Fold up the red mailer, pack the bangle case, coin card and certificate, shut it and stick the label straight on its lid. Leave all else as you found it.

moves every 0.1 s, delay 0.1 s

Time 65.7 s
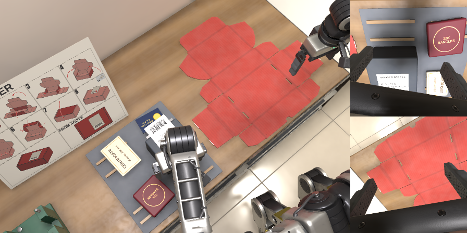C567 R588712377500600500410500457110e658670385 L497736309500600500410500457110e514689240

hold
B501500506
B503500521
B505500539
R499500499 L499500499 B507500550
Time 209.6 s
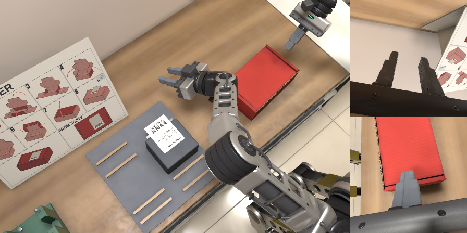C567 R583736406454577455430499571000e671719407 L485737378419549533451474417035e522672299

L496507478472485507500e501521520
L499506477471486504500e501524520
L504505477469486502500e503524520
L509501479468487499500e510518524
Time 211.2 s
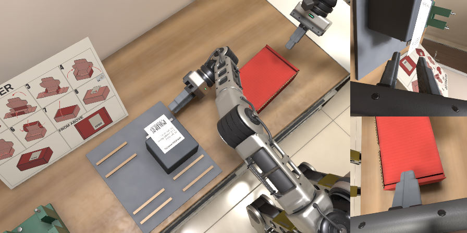C567 R583736406454577455430500571000e671718407 L491746356428537441471407476028e532694323

L493503494
L488505490
L486505489
L488504491500500500496
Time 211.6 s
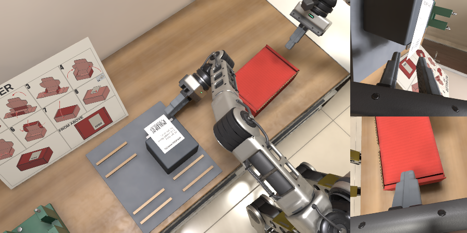C567 R582736406454577455430500571000e671718407 L488747353428537441471407476028e530695321

L493502495
L497501497
L499500499
hold
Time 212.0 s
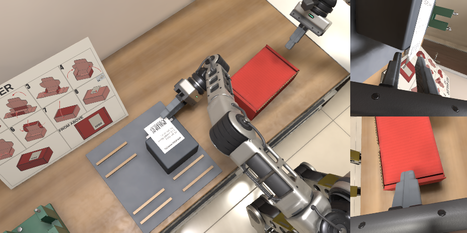C567 R583736406454577455430500571000e671718407 L485748351428537441471407476024e527695319

L500500501500500500488
hold
L500500500
L500500500500500500488
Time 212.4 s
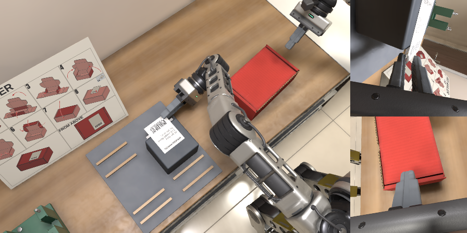C567 R583736406454577455430500571000e671718407 L485748351428537441471407476012e527695319

hold
hold
hold
L500499501
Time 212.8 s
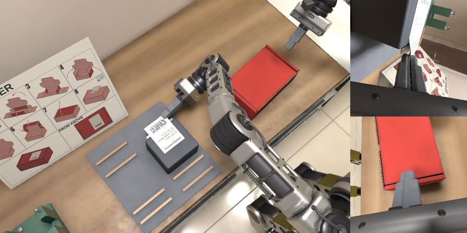C567 R583736406454577455430500571000e671718407 L485747351428536441472407477000e527694319

L500492503
L500480504
L500471505
R500500500 L500469504e504482498
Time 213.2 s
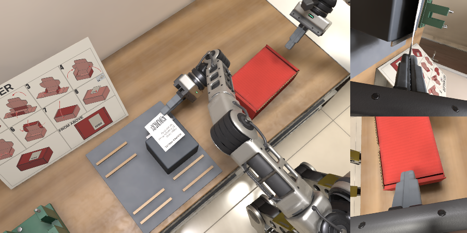C567 R583736407454577455430500571000e671719407 L485741352428537441471407477000e527692319

L501470504500501500500e505481498
L504478505500504500500
L508488507500510500500
L515494512500521500500
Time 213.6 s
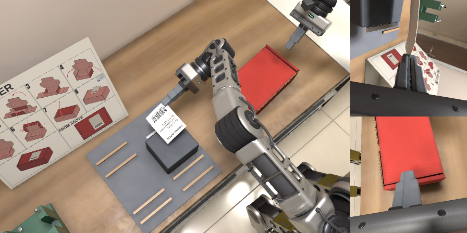C567 R583736407454577455430500571000e671718407 L486730354426537445470407478000e529685317

L522496517500532500500
L527496519500538500500e496472477
L529497520500540500500e496473475
L529498518500538500500e495479476
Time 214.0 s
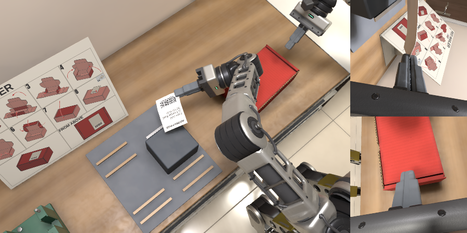C567 R583736406454577455430500571000e671719407 L498728363407537495463407497000e527672307

L529499515499535499500e488490474
L528499513499534499500e478504470
L529499513500535500500e472516466
L530499512500535500500e474517464
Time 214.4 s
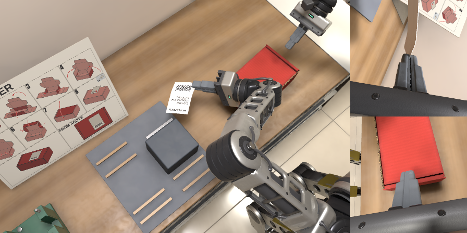C567 R583736407454577455430500571000e671718407 L509727369415538537466407515000e522670298

L531499511500534500500e480512465
L532500510500534500500e481516464
L532501509500534500500e483518463
L533501508500534500500e487514464
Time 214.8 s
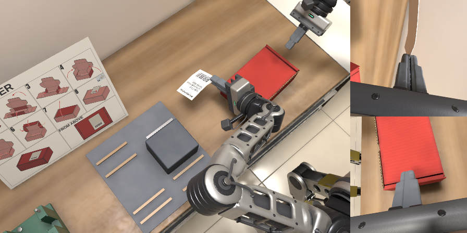C567 R583736407454577455430500571000e671719407 L523727373445537575478407530000e513677282

L534500507500535500500e492509467
L535501506500535500500e496504473
L535502505500534499500e498503481
R497500500 L536503504499534499500
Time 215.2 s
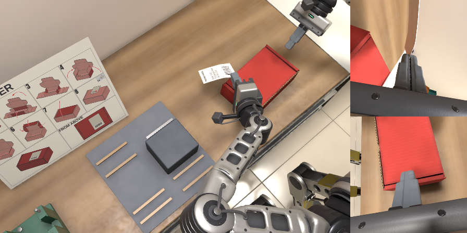C567 R582736406454577455430500571000e671718407 L539727376490537592497407537000e509681269

R494500499 L537504503499533500500
R490500498501500499500 L538507502500533500500
R485500498 L540509502500534499500
R481501497502500498500 L540509501499535499500
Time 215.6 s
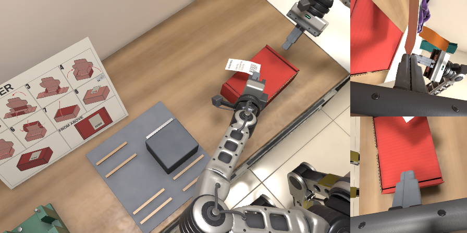C567 R579736406455577456430500571000e669718407 L556729378537537585516407534000e509682268

R481501497 L538510500499533500500
R488500499 L523506499500520500500
R496500500 L507502499500507500500
hold
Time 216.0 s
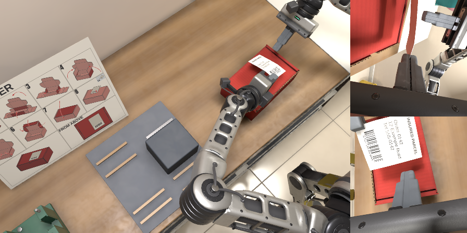C567 R573736405456579457430500571000e661717407 L569732378566538565527407526000e509684279

L500500500
R499500499501500499500 L500501501
R493502491504500496500 L502507502500500499500
R486505483507499492500e483490499 L503513503500501499500
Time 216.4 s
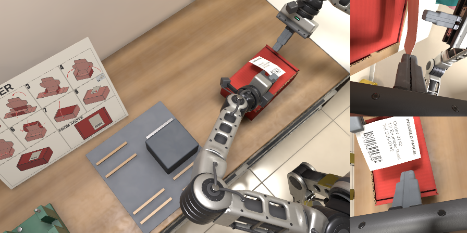C567 R572736403458581459430500571000e660716406 L569733378566538565527407526000e509685280

R484506482508499492500e480487499 L502515503500501500500
R487506485507500493500e481492498 L501514502
R490507488506500494500e484497497 L501514500
R491508491505500495500e487498497 L499514499
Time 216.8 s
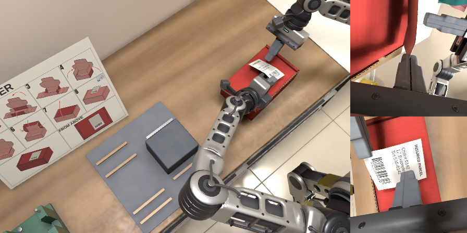C567 R566739397467588467429500571000e653713406 L570739379567538564527407526000e508689282

R492509492504500496500e490496498 L498515498
R493510493503500497500e492498498 L498515498
R494510495502500498500e493501498 L498512498
R495511496502500498500e494502498 L497509498
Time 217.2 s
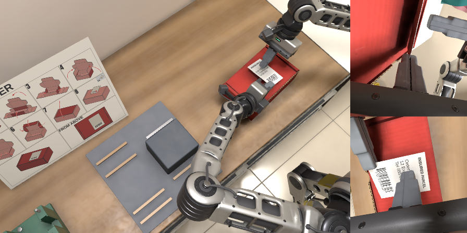C567 R563743393472592472429500570000e648712405 L569745378567538564527407526000e507694282

R497511498e496506498 L498506499
R499511499e498507499 L499503500
R500512500e502506500
R500512500 L501501500500501500510
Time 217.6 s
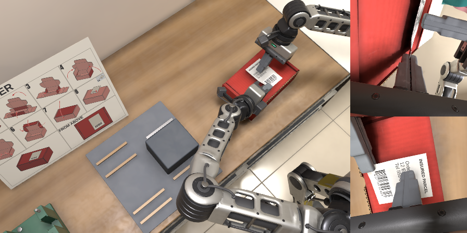C567 R562749392473593474429500571000e647714404 L568748378567538564527407526000e507696282

R500508500 L501499499500501500506
R500505500 L500499500500500500505
hold
L500499500500500500505
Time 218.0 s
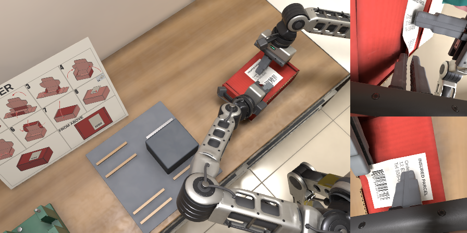C567 R562750392473593474429499571000e647715404 L569747378567538564527407526008e507696282

L500498500
L499498499
L496499497
L492499493
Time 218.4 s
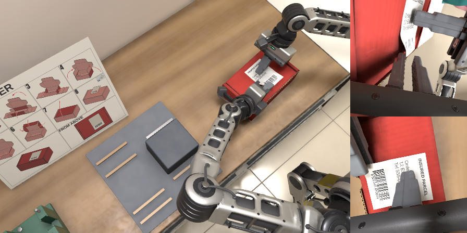C567 R562750392473593474429499570000e647715404 L568747377567538564527407526013e507695282

L487499489
L485499486
L490500491
hold
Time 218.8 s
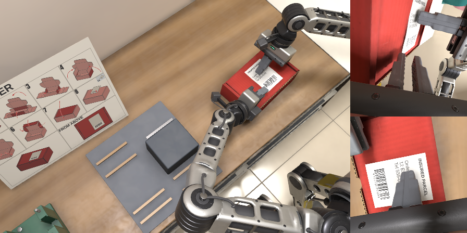C567 R562750392473593474429499571000e647715404 L563746372567538564527407526013e506695276

hold
hold
L492503494500499500487
L485507488500498500500
L487511488500498500500
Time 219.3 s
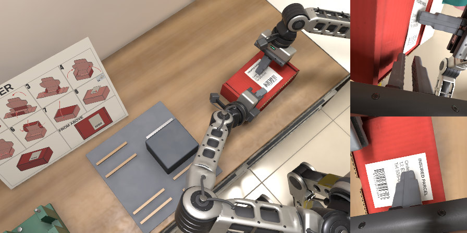C567 R562750392473593473429499570000e647715404 L562747371567538564527407526003e506695274

R502504500 L492514493
R508503496 L496510497
R517503491
R524503486
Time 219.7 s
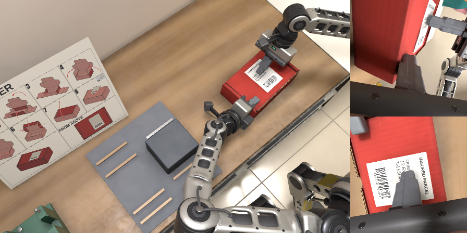C567 R563750392473593474429499571000e648716404 L558750368566537565527407525000e505698269

R527503484
R519503485
R506502486
R491502482
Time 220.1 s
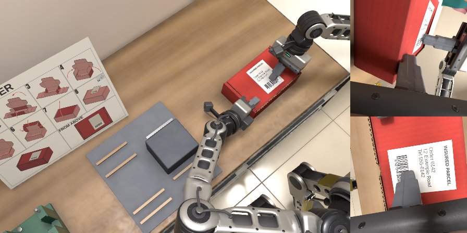C567 R573751386473593474429499571000e657717406 L558750367566536565526407525000e505698269

R479502478
R478502488
R481501503
R479501517
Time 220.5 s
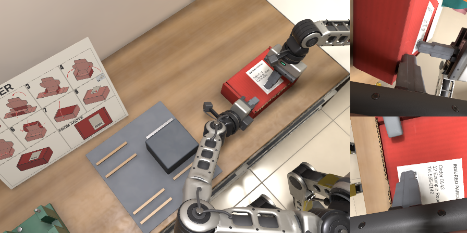C567 R567751379474593474429500571000e651717405 L558750367566537566526407525000e505698269

R474501526
R473501527e478492494
R479501524
R493501521
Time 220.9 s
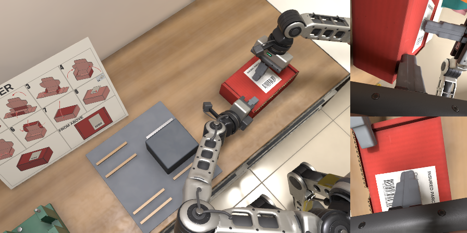C567 R556750389474593473429500570000e640714402 L557750367566537566527407525000e505698269

R506502520
R516502521
R520502518
R522502505
